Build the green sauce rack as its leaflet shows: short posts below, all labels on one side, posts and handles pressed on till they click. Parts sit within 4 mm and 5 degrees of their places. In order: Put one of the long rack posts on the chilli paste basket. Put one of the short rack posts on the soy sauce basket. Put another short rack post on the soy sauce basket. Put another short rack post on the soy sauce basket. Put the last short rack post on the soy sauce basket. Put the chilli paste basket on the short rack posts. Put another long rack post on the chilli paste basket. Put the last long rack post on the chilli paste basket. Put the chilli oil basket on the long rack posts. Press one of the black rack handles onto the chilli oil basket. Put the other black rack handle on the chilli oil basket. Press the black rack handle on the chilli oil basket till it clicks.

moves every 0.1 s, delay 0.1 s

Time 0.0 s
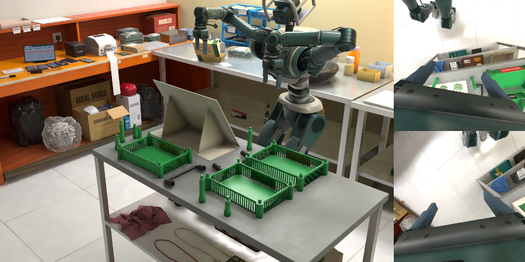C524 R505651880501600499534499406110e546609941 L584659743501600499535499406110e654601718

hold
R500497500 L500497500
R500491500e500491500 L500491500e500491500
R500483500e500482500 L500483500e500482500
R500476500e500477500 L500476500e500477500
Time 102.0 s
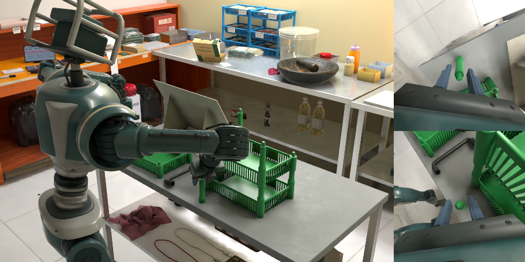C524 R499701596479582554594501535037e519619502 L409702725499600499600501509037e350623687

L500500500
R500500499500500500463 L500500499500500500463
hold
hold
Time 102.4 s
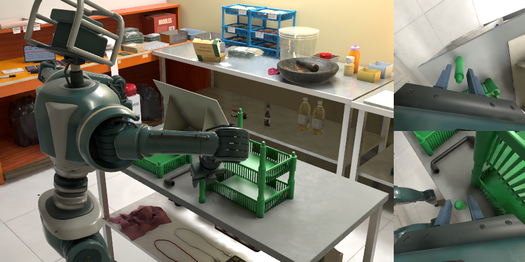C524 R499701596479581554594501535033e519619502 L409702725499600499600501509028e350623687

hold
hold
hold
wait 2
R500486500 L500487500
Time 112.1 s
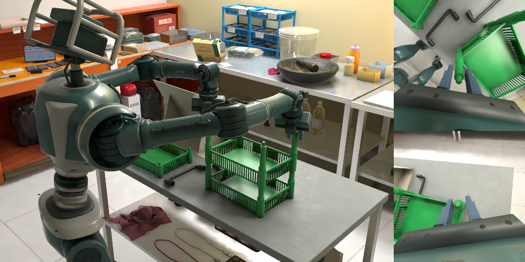C524 R581660600523582553591501459037e519608516 L508660616500600500598500483037e449613663

hold
R500491500 L500491499
R500478500500500500495 L500477500500500500491
R499463500 L499461501500501500500
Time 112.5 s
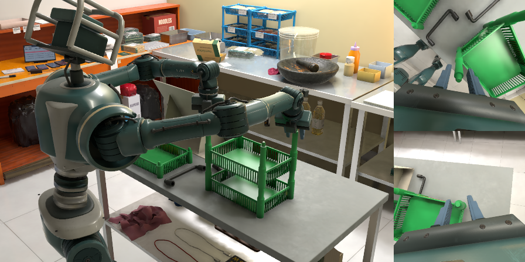C524 R582656600523582553591501459032e519606516 L508655616500600501598500483033e449611662

R497453500 L497451502500502500500
R484459497500498500500 L487460513500504500500e487472508
R465478493500497500500 L473480529500505500500e472480528
R451494490500497501500 L463494540500506500500e463495540
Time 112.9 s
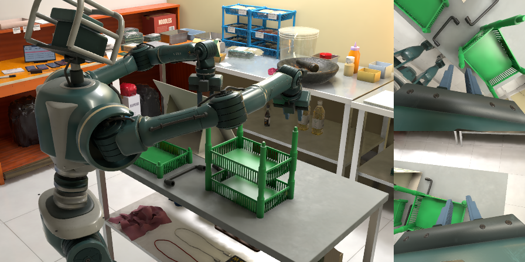C524 R572640598521582554592501461032e517598510 L500640624500600500597500477028e443601667

R446499490500496501500 L460500542500506500500e459498539
R446501489500496501500 L461501542500506500500e455496536
R445501488499496500500 L461500541500506500500
R445501488499496500500 L460500542500506501500
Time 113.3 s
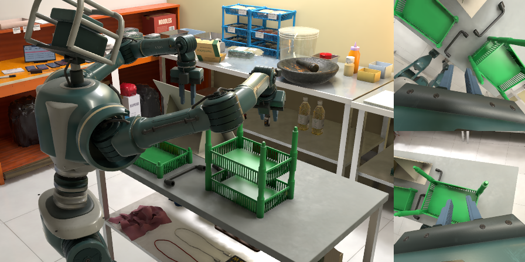C524 R551640594519582554594501466032e512595495 L485640640501600500595499469028e425601682

R445501489500496501500e488494475 L460501542500505501500
R446501489500497501500 L461501542500505501500
R445501489500497501500 L461500542501506500500
R445502489500496501500 L461500542501506500500
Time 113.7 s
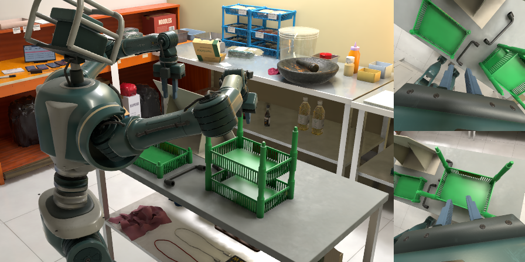C524 R528640589516582556596501470032e507593485 L468640657501600500592500461028e404605692

R445503490499496501500 L461501542501506500500
R447509490499496501500e492498489 L461503542500506501500
R450518491500496501500e494500491 L462506541500506501500
R459523492500496501500e498503495 L465516538500506500500
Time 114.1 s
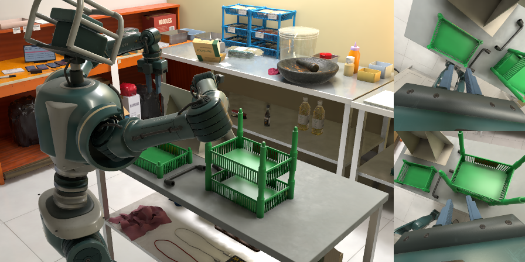C524 R505643585513582556597501476032e504593480 L451641675500600500588500453028e383611695

R471522494 L469528533501506500500
R484516497500498500500 L475540527501506500500
R494507499 L482548520500506500500
L485552517500506501500
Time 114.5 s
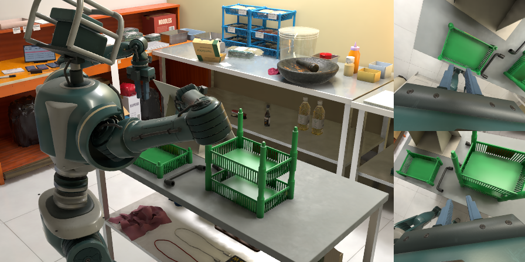C524 R497650583511582557598501479032e504594479 L440657687501600500584499445028e367618693

L487553515501506500500
L487553514501506500500
L486553514500506500500
L487552514500505499500
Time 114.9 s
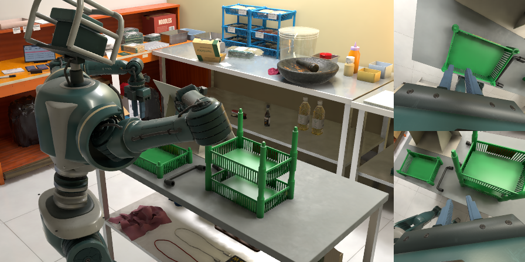C524 R497650583511582557598501479032e504594479 L434680693500600500578500438028e359622691

L487551514500505499500
L489543512500504500500
L492532509501503500500
L495520506501502500500
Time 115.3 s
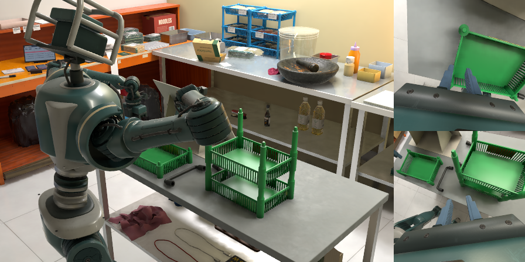C524 R497650583511582557598501479032e504594479 L429699698500600500574500433028e357624690

L497512504500502500500
L499505501
hold
L500500500
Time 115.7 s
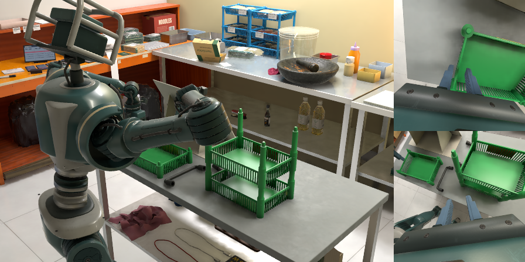C524 R497650583511582557598501479032e504594479 L428701699500600500573500432028e357624690

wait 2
L499505500
L498513499501499500500
L498520499
L499522499
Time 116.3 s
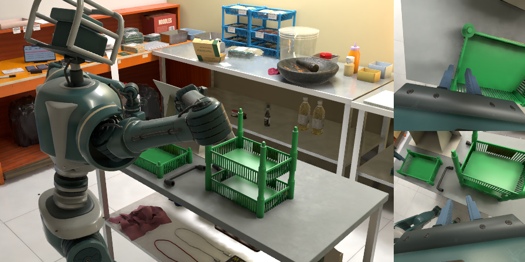C524 R497650583511582557598501479032e504594479 L428705699500600501573501432028e358625690

L500521500
L500520500
L500514500
L500506500
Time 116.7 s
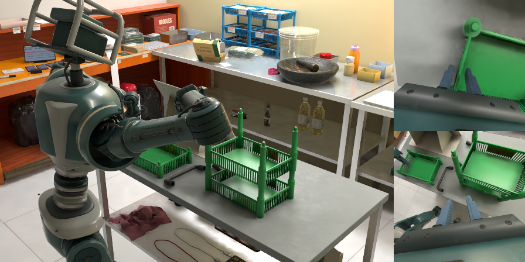C524 R497650583511582557598501479032e504594479 L428714699500600501574501432028e360627691

L501501500500500500500
L500500500500500500472
hold
hold
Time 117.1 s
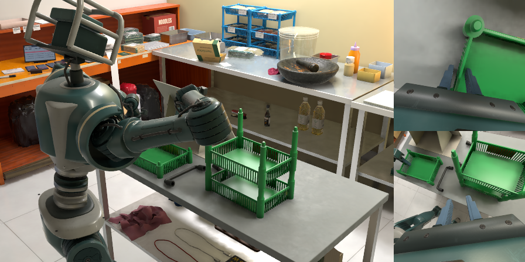C524 R497650583511582557598501479032e504594479 L428715699500600501574501432024e360627691

hold
hold
hold
hold
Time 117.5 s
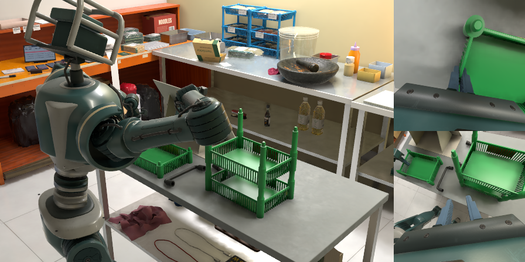C524 R497650583511582557598501479032e504594479 L428715699500600501574501432005e360627691

hold
L501486500
L501472499
L504460497
L506454495499500500500
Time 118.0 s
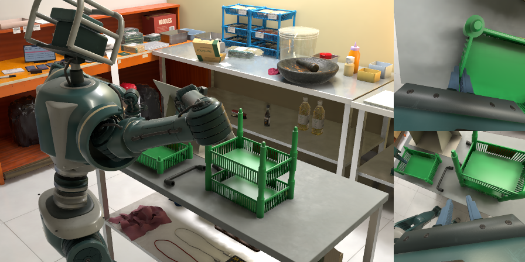C524 R497650583511582557598501479032e504594479 L428705698500600501574501432005e358625690

L509449494
L511447492499501500500
L512447491
L513447491
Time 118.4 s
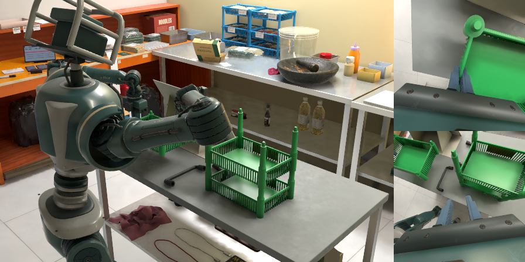C524 R497650583511582557598501479032e504594479 L433682695499600501573501432005e358623690

Re500500499 L513446491500501500500e513491505
L513446490e516489505
L513447491e518488505
L513448491499501500500
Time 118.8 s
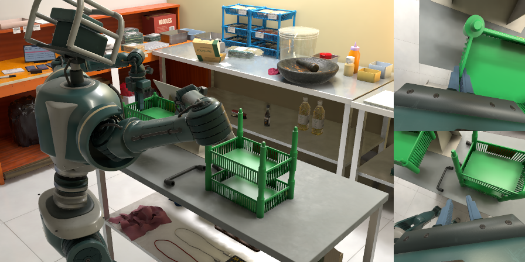C524 R497650583511582557598501479032e504594479 L439657691499600501572502431005e365618693

L515448490
L519451486
L527460480499501499500
L536470474e541479501
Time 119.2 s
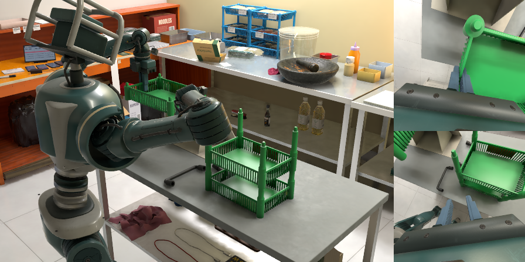C524 R497650583511582557598501479032e504594479 L449638684499600500571501430005e378612695

L541484470e543478498
L544493467500501499500e542478495
L546499467e544478491
L546500467499501499500
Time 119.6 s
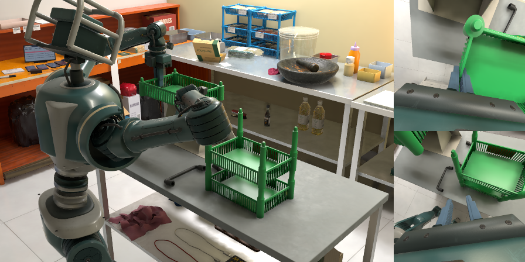C524 R497650583511582557598501479032e504594479 L468635671499600501570501429005e397602693

L546500467
L546500467499501499500
L545500467
L545500467499501499500
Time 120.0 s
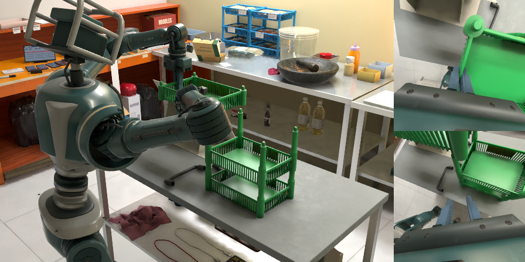C524 R497650583511582557598501479032e504594479 L484635658499600501570501429005e418598685

L546500467
L546500467499501499500
L545500468500502499500
L545501468
